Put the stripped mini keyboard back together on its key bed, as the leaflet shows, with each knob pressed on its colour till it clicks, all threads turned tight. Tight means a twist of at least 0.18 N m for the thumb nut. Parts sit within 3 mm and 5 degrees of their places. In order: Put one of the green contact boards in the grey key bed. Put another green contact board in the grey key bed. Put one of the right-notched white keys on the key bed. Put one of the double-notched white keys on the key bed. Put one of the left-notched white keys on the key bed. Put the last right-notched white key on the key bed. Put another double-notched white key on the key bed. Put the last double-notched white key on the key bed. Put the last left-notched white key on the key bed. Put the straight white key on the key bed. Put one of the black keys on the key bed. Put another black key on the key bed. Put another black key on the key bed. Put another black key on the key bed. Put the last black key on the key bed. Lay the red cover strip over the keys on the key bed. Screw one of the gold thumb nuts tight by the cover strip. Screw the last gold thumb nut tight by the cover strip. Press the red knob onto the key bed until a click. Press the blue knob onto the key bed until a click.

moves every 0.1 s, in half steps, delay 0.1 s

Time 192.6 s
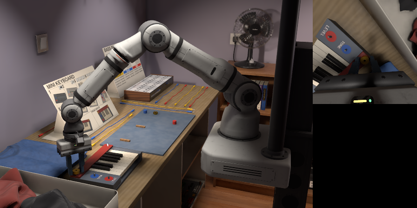C518 R429670554501600500428500431031e497550570

R502500501500374500500
R502498501500374500500
R500498500500374500500
R500500500500374500500
R500500500500374500500
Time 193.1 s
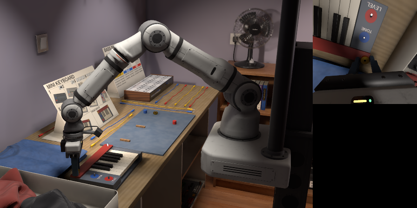C518 R429670554501600500530500405031e497550570

R500500500500374500500
R500498500500374500500
R500500500500376500500
R500500500499376502500
R500500500499374502500
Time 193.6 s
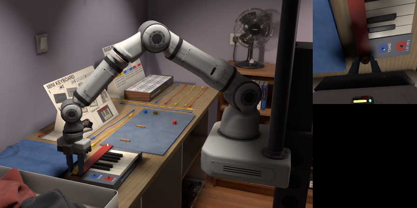C518 R429670554501600500599499484031e497551570

R500498500499374502500
R500498500502374501500
R502500501502374501500
R502500501500378500500
R500500500500404500500
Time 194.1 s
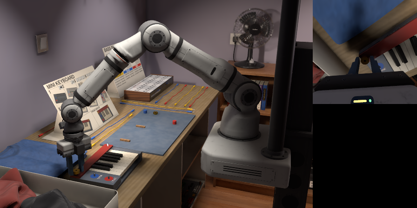C518 R429670554501600500559499581031e497550570

R500500500500434500469
R501500498500466500500
hold
hold
hold
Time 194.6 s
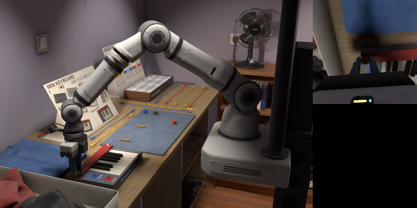C518 R429670554501600500532500595024e497550570

hold
R500500500500508500500
R500500500500548500500
R500500500500590500500
R500500500500614500500
R500500500500618500500
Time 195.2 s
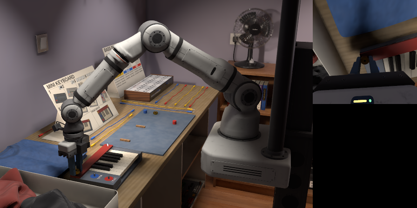C518 R429670554501600500575499567024e497550570

R500500500500620500500
R500500500500620500500
R500500500500620500500
R500500500500620500500
R500500500500620500500
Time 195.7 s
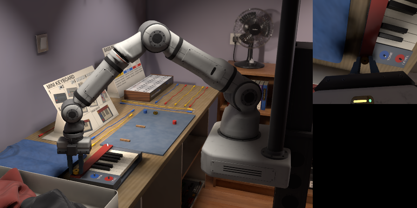C518 R429670554501600500595499468024e497550570

R500500500500620500500
R500500500500620500500
R500500500500620500500
R500500500500620500500
R500500500500620500500
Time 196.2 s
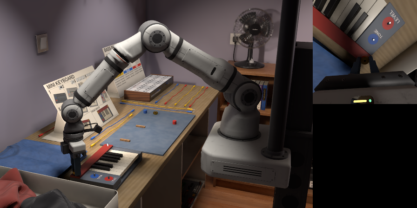C518 R429670554501600500519500402024e497550570

R500500500500620500500
R500500500500620500500
R500500500500620500500
R500500500498620499500
R500500500498620499500
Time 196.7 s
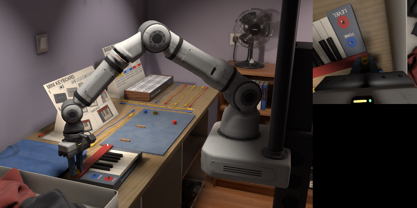C518 R429670554501600500431501428024e497550570

R499500502500620500500
R499500502500620500500
R499500502500620500500
R499500502500622500500
R499500502501620498500
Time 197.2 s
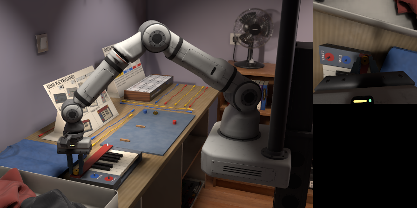C518 R429670554500600500403500525024e497550570

R500500500501620498500
R500500500500612500500
R500500500500574500500
R500500500500530500500
hold
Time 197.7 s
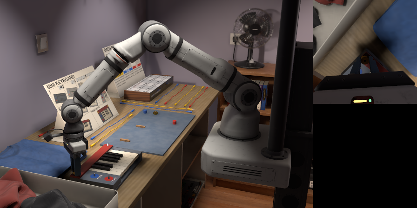C518 R429670554501600500455500590024e497551570

hold
R500500500500500500510
R500500500500500500507
hold
hold
R500498500500492500500
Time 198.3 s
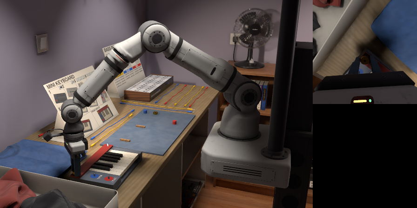C518 R429671554501600500456500590031e497551570

R500498500500450500500
R500498500500406500500
R500500500500380500500
R500500500500374500500
R500500500500374500500
